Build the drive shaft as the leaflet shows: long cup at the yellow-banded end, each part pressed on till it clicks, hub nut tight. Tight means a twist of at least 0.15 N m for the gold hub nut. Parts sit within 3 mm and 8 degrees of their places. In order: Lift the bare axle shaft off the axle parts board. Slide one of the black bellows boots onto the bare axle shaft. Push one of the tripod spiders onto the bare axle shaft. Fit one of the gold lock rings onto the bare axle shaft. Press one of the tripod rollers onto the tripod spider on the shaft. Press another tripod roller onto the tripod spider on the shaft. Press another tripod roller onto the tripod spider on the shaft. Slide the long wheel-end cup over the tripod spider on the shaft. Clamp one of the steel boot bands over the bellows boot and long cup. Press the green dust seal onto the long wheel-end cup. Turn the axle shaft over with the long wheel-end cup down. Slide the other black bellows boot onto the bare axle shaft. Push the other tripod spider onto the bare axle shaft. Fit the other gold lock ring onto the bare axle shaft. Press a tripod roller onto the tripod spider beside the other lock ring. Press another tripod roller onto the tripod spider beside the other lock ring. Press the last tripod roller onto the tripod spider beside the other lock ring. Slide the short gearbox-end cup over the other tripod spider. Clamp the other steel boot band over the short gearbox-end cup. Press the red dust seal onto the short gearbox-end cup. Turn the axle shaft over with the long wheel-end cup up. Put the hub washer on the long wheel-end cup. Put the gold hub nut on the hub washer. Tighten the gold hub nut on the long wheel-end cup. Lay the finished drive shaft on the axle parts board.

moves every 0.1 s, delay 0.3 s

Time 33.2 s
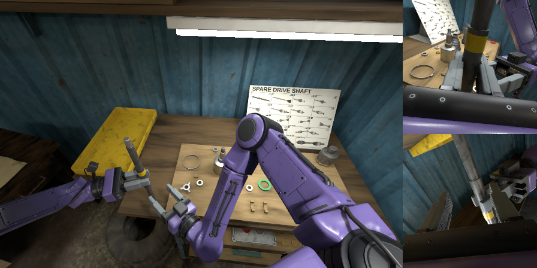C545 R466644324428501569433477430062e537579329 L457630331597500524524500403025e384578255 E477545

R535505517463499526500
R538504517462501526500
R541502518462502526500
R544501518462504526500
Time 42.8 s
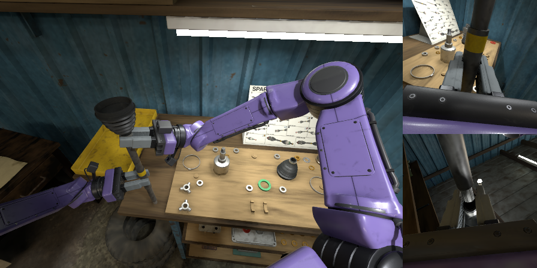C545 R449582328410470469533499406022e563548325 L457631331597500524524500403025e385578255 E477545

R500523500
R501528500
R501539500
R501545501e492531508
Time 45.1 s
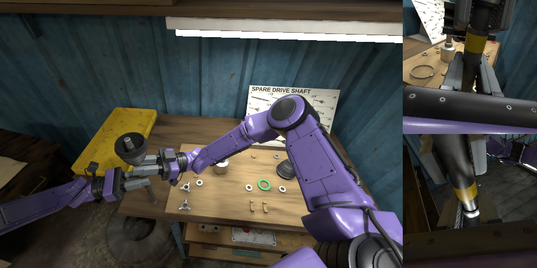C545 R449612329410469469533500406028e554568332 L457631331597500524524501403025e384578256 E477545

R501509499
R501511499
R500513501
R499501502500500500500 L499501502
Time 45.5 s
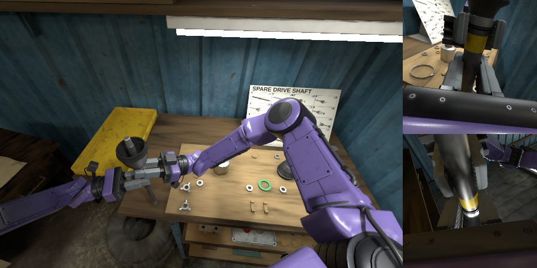C545 R449617328410470469533499406027e553571331 L457630331597500524524500403025e384578255 E477545

R500499502500500498500
hold
hold
hold
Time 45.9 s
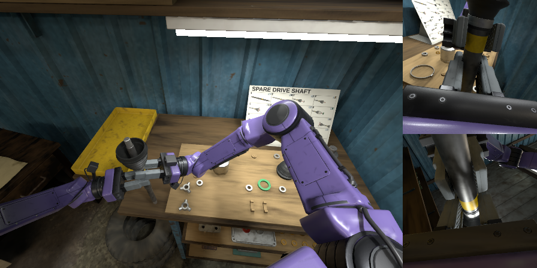C545 R449618328410470468533500406028e552572332 L457631331597500524524500403025e384578256 E477545

L499501500
R500500500
hold
hold
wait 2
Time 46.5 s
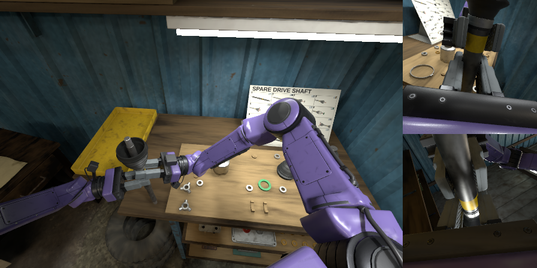C545 R449618328410471468533499406027e553571331 L457630331597500524524500403025e385578255 E477545

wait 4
R500500500500500500523
hold
hold
hold
R501500501
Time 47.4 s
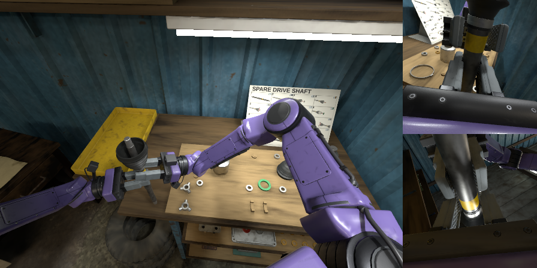C545 R449618328410471468533500406049e553571331 L457631331597500524524500403025e385578255 E477545

R505499502
R512499505500501500500
R525499509
R534500511498501498500
R535503510492501494500
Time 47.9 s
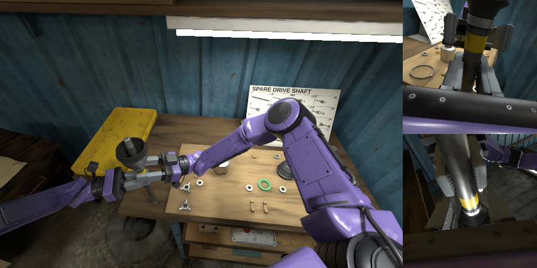C545 R450617329410471468533500406050e553571331 L457631331597500524524500403025e385578255 E477545

R529507505486503488512
R517513499478504481500
R508516493472506475500e507469493
R503519489467507472500
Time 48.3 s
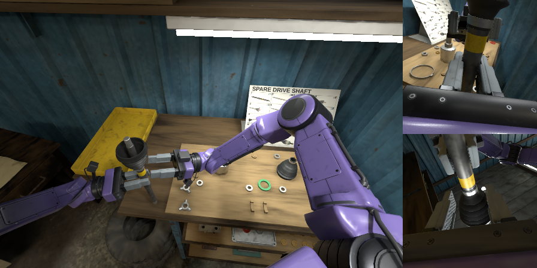C545 R461618332408474471531493405051e560568331 L457631331597500524524500403025e384578255 E477545

R502520487466507471500
R503521487466508471500
R504521487466509472500
R504520488466513474500
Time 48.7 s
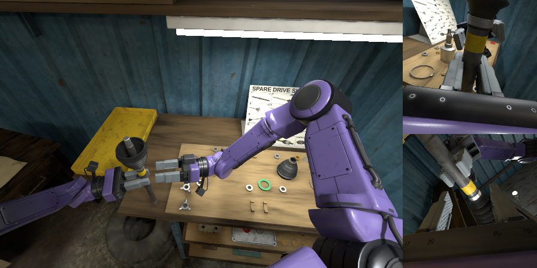C545 R464622330402491482520460411062e564558329 L457630331597500524524500403025e385578255 E477545

R504518489466518478500
R505517491467523480500
R506516491468526482500
R507516492468527483500
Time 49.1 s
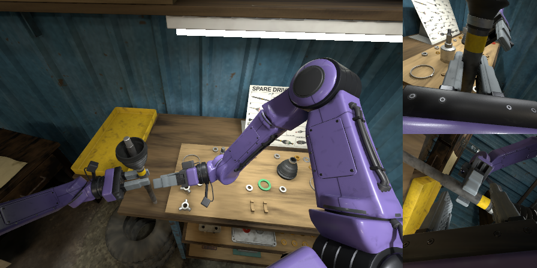C545 R466630325403522493486421440062e557545324 L457630331597500524524500403025e384578255 E477545

R507516491468528484500
R508515492469530486500
R508514492471532489500
R509512494473535492500
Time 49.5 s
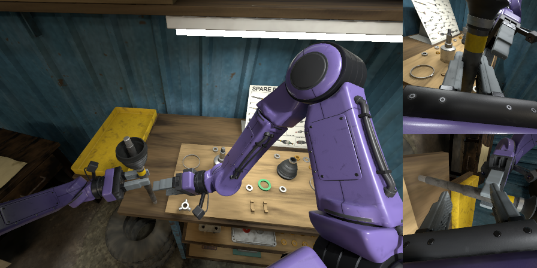C545 R468636322410543509456412483062e551536320 L457630331597500524524500403025e384578255 E477545

R509511494474537495500
R510510495475538496500
R511510495476539497500
R511510496477539499500
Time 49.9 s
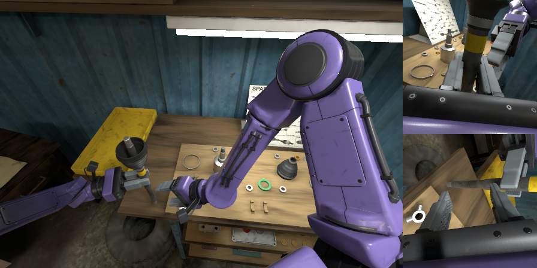C545 R470641319423560524449421534062e544530315 L457630331597500524524500403025e385578255 E477545

R511508496479540501500
R512507497480541503500e489501498
R512506497481542504500e492503501
R513506497482542506500e497506505
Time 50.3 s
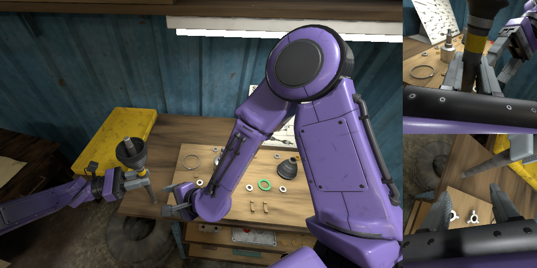C545 R474644317440571537473438574062e538528311 L457630331597500524524500403025e385578255 E477545

R513505497483541507500
R514504498483541508500
R514503498483541509500
R515502499483541510500
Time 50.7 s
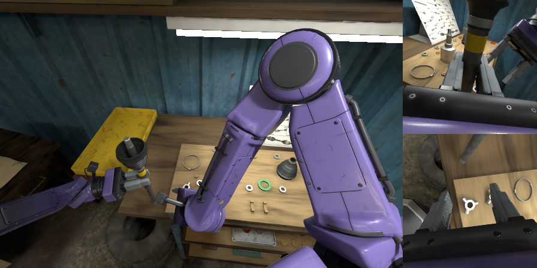C545 R478646316455577546513455588062e535530311 L457631331597500524524500403025e385578255 E477545

R515502499483540511500
R515504501483537511500e527516516
R512509501485532510500
R508519503489522507500
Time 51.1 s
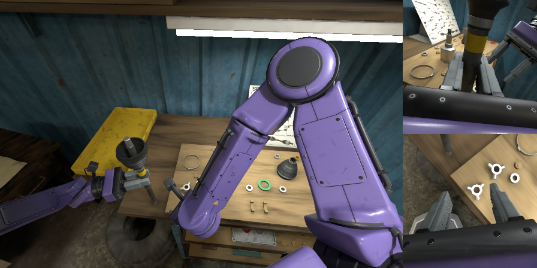C545 R484647315471583548565480574062e540534316 L457631331597500524524500403025e384578255 E477545

R503525504494512504500
R500523504
R499515503
R499507501500500500500
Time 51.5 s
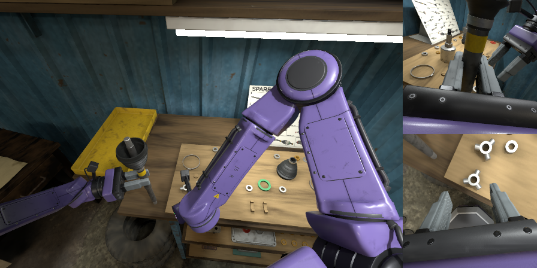C545 R487652316478588542588499548062e548541322 L457631331597500524524500403025e384578255 E477545

hold
hold
hold
R499503502
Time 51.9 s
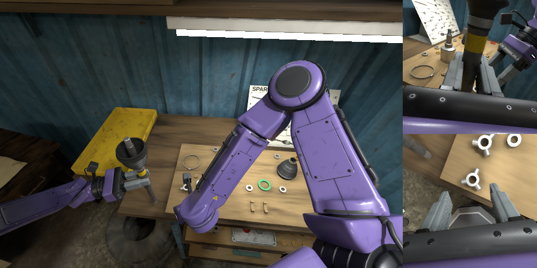C545 R487657316478588542589500546062e547546325 L457631331597500524524500403025e385578255 E477545

R498508504
R495517509500501500500
R493526512500502500500
R492531515
R492531515500502500500
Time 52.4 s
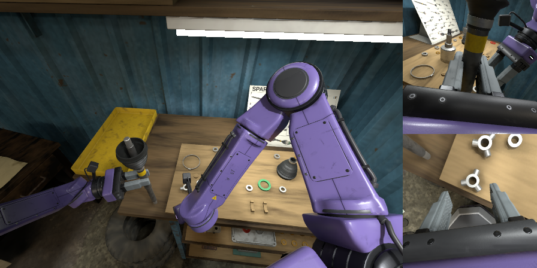C545 R487658317478588542589500546062e546547325 L457631331597500524524500403025e384578255 E477545

R494526513
R495520510
R497513506e494508501
R498507504
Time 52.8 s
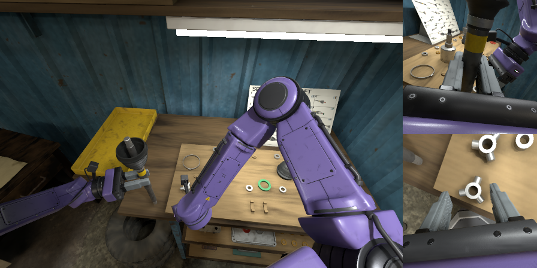C545 R484669322479588542590500543062e542555327 L457631331597500524524500403025e385578255 E477545

hold
R499501501500500500460
R500500500500500500460
R500500500500500500460
